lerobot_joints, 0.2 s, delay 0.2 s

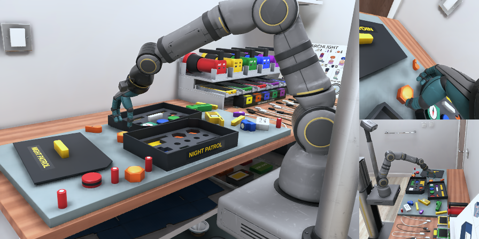R joints -32 19 -6 100 -28 31 47, 526 199 81, 0 0 -100, 100 1 0, 48, tips 13 9 105, 17 70 105, 3 69 105. Torso joints 480. Base. Camera -234 694 360, 70 -66 -29, -68 -73 4
{"j1.pos": -32.4, "j2.pos": 18.7, "j3.pos": -6.2, "j4.pos": 99.9, "j5.pos": -28.1, "j6.pos": 30.5, "j7.pos": 47.2, "grip.pos": 59, "thumb_x.pos": 12.6, "thumb_y.pos": 9.2, "thumb_z.pos": 104.7, "index_x.pos": 17.4, "index_y.pos": 69.5, "index_z.pos": 105.4, "middle_x.pos": 3.1, "middle_y.pos": 69.3, "middle_z.pos": 105.4, "t1.pos": 480.0, "forward.pos": 0.0, "left.pos": 0.0, "turn_left.pos": 0.0}

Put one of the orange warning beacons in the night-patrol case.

{"j1.pos": -33.1, "j2.pos": 20.0, "j3.pos": -7.1, "j4.pos": 101.4, "j5.pos": -29.6, "j6.pos": 28.0, "j7.pos": 49.3, "grip.pos": 59, "thumb_x.pos": 12.6, "thumb_y.pos": 8.7, "thumb_z.pos": 104.7, "index_x.pos": 17.4, "index_y.pos": 69.7, "index_z.pos": 105.4, "middle_x.pos": 3.1, "middle_y.pos": 69.5, "middle_z.pos": 105.5, "t1.pos": 480.0, "forward.pos": 0.1, "left.pos": 0.0, "turn_left.pos": 0.0}
